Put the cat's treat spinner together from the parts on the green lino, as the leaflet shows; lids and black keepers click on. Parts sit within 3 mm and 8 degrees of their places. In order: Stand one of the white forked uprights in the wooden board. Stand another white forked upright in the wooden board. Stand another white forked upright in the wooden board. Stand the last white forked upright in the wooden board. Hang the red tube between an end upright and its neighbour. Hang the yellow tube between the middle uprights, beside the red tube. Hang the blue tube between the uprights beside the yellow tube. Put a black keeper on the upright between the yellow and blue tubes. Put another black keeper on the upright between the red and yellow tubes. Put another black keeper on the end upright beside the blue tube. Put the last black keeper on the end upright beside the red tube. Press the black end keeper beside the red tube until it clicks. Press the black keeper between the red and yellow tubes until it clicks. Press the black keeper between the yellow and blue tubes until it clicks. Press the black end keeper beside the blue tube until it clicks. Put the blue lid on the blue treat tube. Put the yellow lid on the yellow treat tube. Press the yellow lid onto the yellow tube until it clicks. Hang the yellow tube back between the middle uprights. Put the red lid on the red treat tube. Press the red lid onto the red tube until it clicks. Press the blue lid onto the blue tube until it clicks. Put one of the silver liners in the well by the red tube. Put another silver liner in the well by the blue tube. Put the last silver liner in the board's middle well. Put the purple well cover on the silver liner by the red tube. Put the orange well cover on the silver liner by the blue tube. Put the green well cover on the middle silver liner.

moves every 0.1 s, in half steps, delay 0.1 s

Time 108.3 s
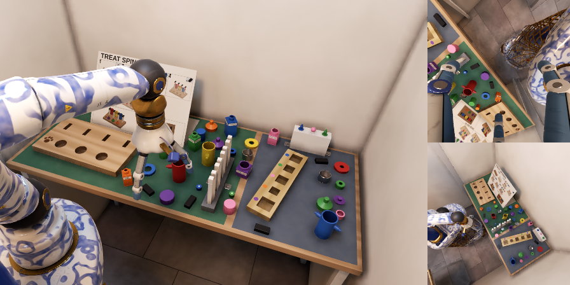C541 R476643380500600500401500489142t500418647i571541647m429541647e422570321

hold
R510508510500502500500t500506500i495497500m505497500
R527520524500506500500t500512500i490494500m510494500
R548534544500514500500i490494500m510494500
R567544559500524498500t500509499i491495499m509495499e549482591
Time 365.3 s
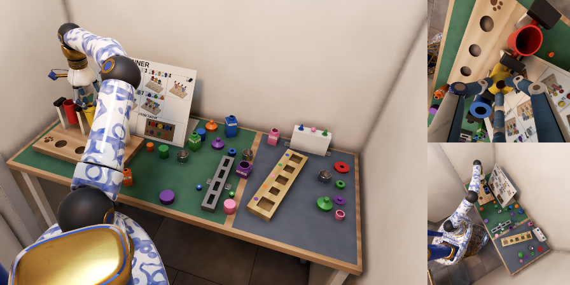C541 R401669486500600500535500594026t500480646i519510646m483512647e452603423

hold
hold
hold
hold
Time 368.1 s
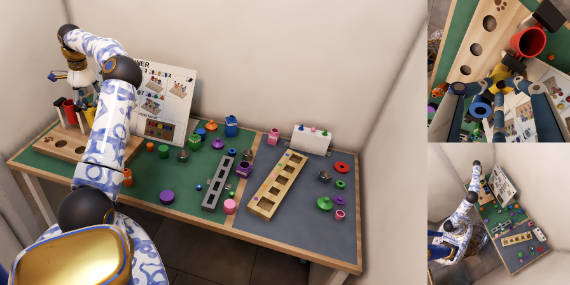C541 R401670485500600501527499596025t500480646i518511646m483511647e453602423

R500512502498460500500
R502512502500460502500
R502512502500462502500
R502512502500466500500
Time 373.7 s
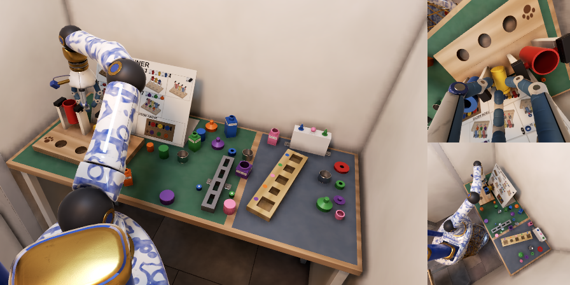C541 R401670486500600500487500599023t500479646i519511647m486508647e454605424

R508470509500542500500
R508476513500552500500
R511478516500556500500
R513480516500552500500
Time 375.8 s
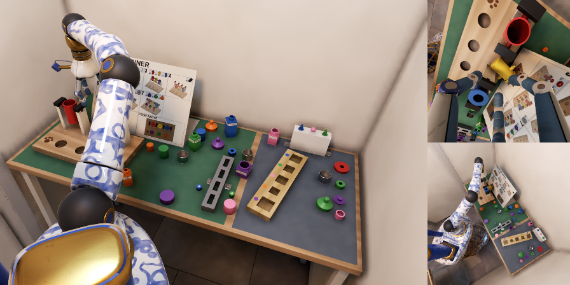C541 R405663489500600500535500594047t500457650i525515647m481511647e451602423

R502500500t500493500i503502500m498501499
R506500497t500493500i503502501 B502501500
R507500495t500493499i503502500m498501499 B503503500
R509500494t500493499i503502500m497502500 B505504500
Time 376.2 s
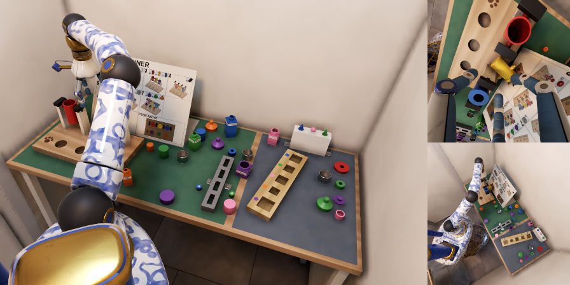C541 R405663489500600500535500594058t500447651i529517647m479512646e452602423

R513498494t500493500i503502500 B506505500
R519498491t500493499i503502500m496502500 B507506500
R521500490t500493499i503502500m496502500 B508507500
R522500488t500493499i503502500 B509508500
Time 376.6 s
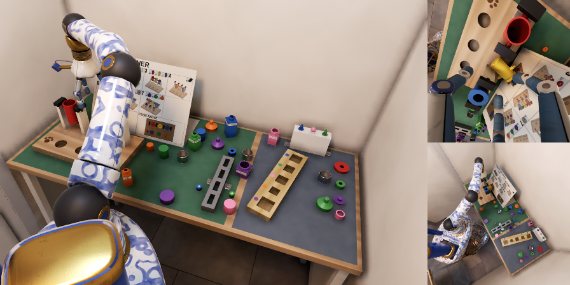C541 R405663489500600500535500594067t500440650i532519647m476514646e452601423

R524500488t500496500i503502500m496502501 B510508500
R526500485t500497500i503502500m496502501 B511509500
R528500485t500497500i503502500m496502501 B512510500
R528500485i503502500m497502500 B512511500
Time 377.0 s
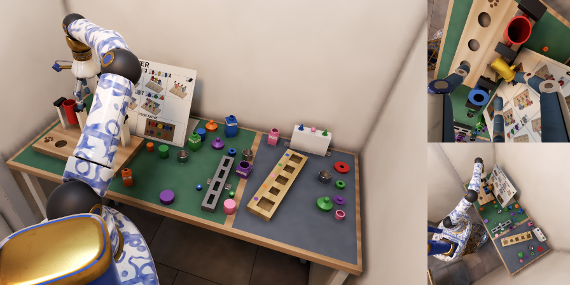C541 R405663489500600500535500594077t500434649i535521647m472516647e453598423

R528500485t500497500i503502500m497502500 B513511500
R531498482t500497500i503501500m497502500 B513511500
R532500484m497502500 B513511500
R531500482t500497500m497502500 B513511500
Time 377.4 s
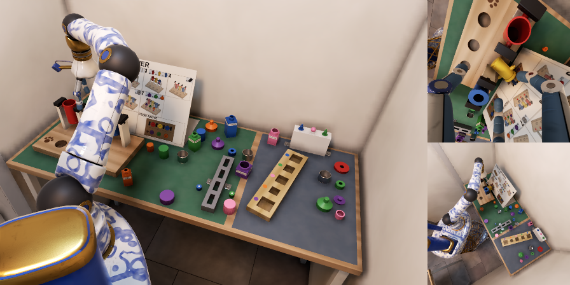C541 R405663489500600500535500594085t500430649i538522647m468519647e452595422

R529500483t500497500m497502500 B513511500
R530500485t500497499m497502500 B513511500
R530500485t500496499m497502500 B513510500
R528500485t500496499m497502500 B512510500
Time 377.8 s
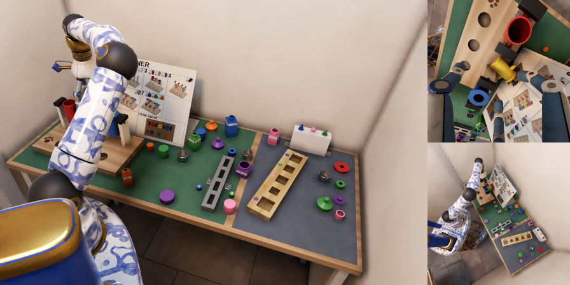C541 R405663489499600500535500594090t500427649i539522647m465520647e451593422

R526500485t500498500m497502500 B511509501
R524498486t500498500m497501500 B510509500
R522498488t500498500m498501500 B510508500
R521500490t500497499 B509507500
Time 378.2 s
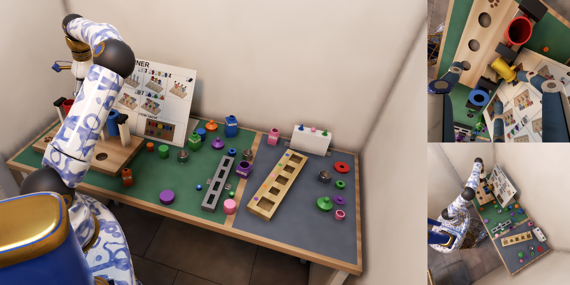C541 R405663489499600500535500594094t500423648i539522647m462522647e450592421

R517500491t500497499 B508506500
R515500491t500497499 B506505500
R511500494 B505505500
R509500494t500498500 B504503500
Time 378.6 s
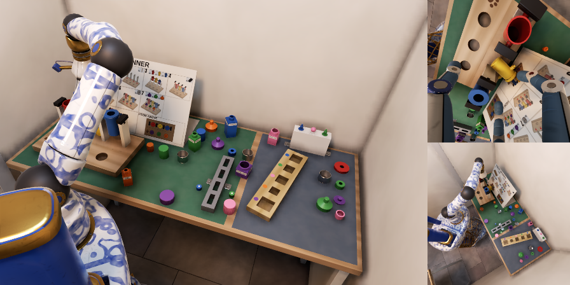C541 R405663489499600500535500594097t500419647i539522647m461522647e449591421

Rt500498500 B502502500
Rt500498499
Rt500496498
Rt500496498
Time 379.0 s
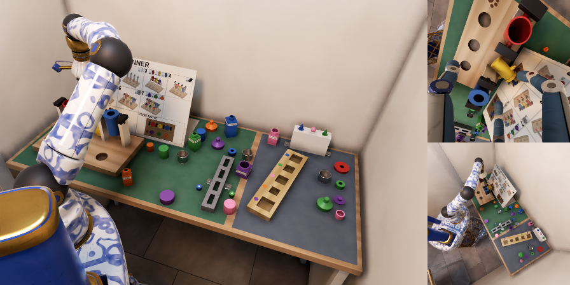C541 R405663489499600500535500594099t500417646i539522647m461522647e448590421

Rt500498500
Rt500499500
Rt500499500
Rt500498499
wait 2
R511504518496506501500
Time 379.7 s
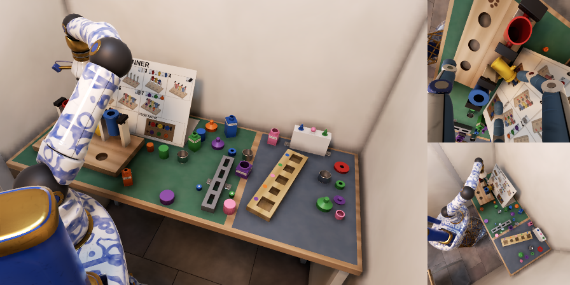C541 R405663489499600500535500594102t500412645i539522647m461522647e448590421

R524508534490514502500
R531512549484522503500
R533516551482524503500
R530530545487522504500
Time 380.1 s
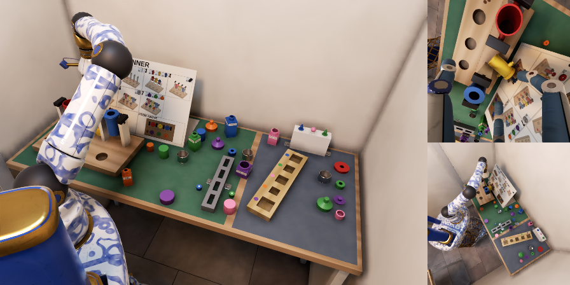C541 R409665494498600494543507590102t500412645i539522647m461522647e447596426

R524544532490516504500
R513554514494510501500
R502560502
R499562494
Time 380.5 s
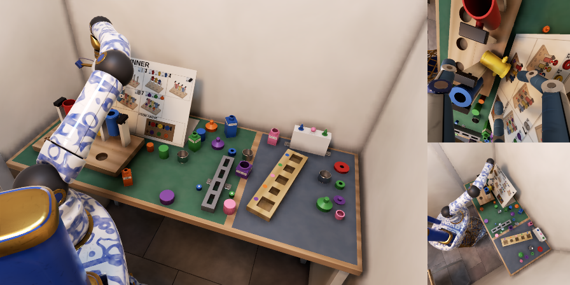C541 R414673501494599485554516583102t500412645i539522647m461522647e445605434

R499558492
R497546492
R497536494
R499528496
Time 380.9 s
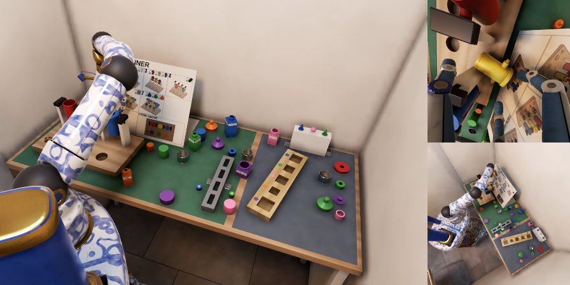C541 R413685500494599486554515583102t500412645i539522647m461522647e448609435

R499524496
R500516498
R500508498
hold
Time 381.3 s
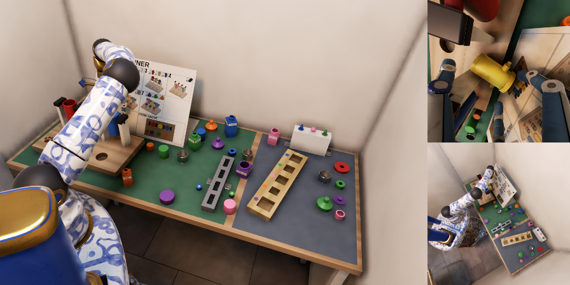C541 R413690499494599486554515583102t500412645i539522647m461522647e448610435

hold
hold
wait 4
R498512498502500500500
R497526496502500498500
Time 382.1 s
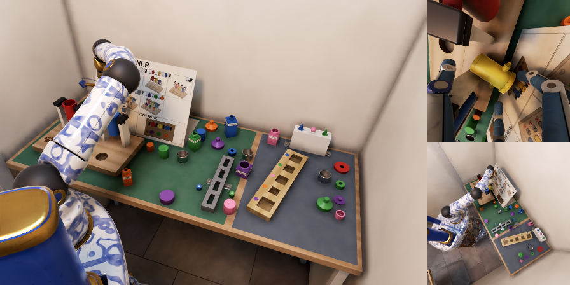C541 R413690499494599486554515583102t500412645i539522647m461522647e449611435

R499530496502500498500
R497528496502500498500
R499524496502502498500
R500518498
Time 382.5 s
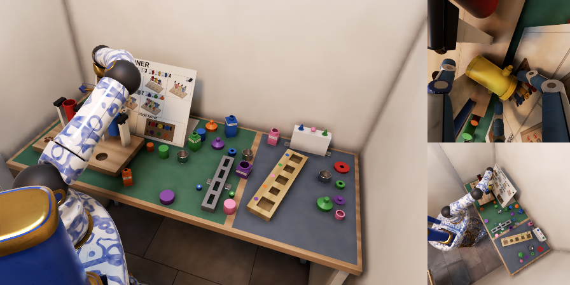C541 R412696498496599487554513583102t500412645i539522647m461522647e449612436

R500510498502500500500
hold
R500500500
hold
